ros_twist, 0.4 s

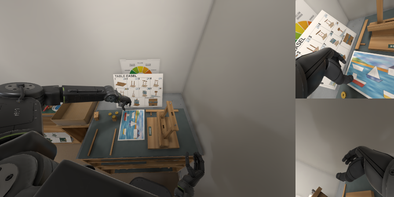R 311 -139 211, 93 29 21, 32 -94 -12, 36, tips 13 15 105, 18 64 105, 3 63 105, -11 64 102, -23 66 92. L 511 293 167, -11 -2 -99, -94 33 10, 25, tips 13 -13 104, 13 -65 105, 5 -37 63, -8 -34 56, -18 -33 50. Base. Head 17 46. Camera 129 24 722, 66 20 -72, 29 -96 0

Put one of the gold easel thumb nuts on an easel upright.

right_twist: {linear: {x: 0.000, y: 0.000, z: 0.000}, angular: {x: 0.00, y: 0.00, z: 0.00}}
right_gripper: {position: 0.036}
right_thumb: {thumb_x: 0.000, thumb_y: 0.000, thumb_z: 0.000}
right_index: {index_x: 0.000, index_y: 0.000, index_z: 0.000}
right_middle: {middle_x: 0.000, middle_y: 0.000, middle_z: 0.000}
right_ring: {ring_x: 0.000, ring_y: 0.000, ring_z: 0.000}
right_little: {little_x: 0.000, little_y: 0.000, little_z: 0.000}
left_twist: {linear: {x: 0.029, y: 0.189, z: -0.139}, angular: {x: 0.05, y: -0.16, z: 0.44}}
left_gripper: {position: 0.025}
left_thumb: {thumb_x: 0.000, thumb_y: 0.000, thumb_z: 0.000}
left_index: {index_x: 0.000, index_y: 0.000, index_z: 0.000}
left_middle: {middle_x: 0.000, middle_y: 0.000, middle_z: 0.000}
left_ring: {ring_x: 0.000, ring_y: 0.000, ring_z: 0.000}
left_little: {little_x: 0.000, little_y: 0.000, little_z: 0.000}
cmd_vel: {linear: {x: 0.000, y: 0.000}, angular: {z: 0.000}}
head: {pan: 0.00, tilt: 0.00}
